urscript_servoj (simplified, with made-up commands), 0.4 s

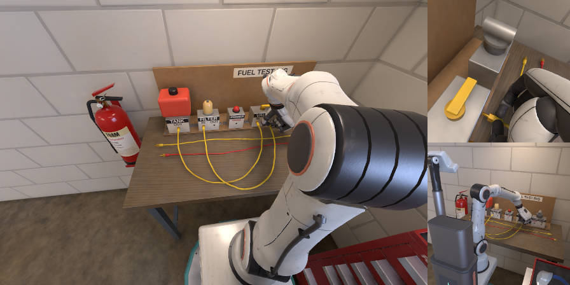R joints 19 0 111 -43 62 77, 557 -222 905, 26 19 -95, -5 -98 -21, 0, tips 25 52 155, 27 78 157, 9 64 89, -14 62 79, -31 60 72. Torso joints 341. Base. Camera 20 145 1408, 67 -9 -73, -14 -99 0
servoj([0.3239, 0.0052, 1.9297, -0.7501, 1.0817, 1.3405])
rq_move(255)
set_thumb([0.025, 0.052, 0.155])
set_index([0.027, 0.078, 0.157])
set_middle([0.009, 0.064, 0.089])
set_ring([-0.014, 0.062, 0.079])
set_little([-0.031, 0.060, 0.072])
set_torso([0.341])
set_base([0.000, 0.000, 0.0000])

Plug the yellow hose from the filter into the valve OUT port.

servoj([0.3246, 0.0179, 1.9203, -0.7492, 1.0742, 1.3439])
set_thumb([0.030, 0.080, 0.137])
set_index([0.033, 0.052, 0.138])
set_little([-0.030, 0.060, 0.072])
set_base([0.000, 0.000, -0.0001])
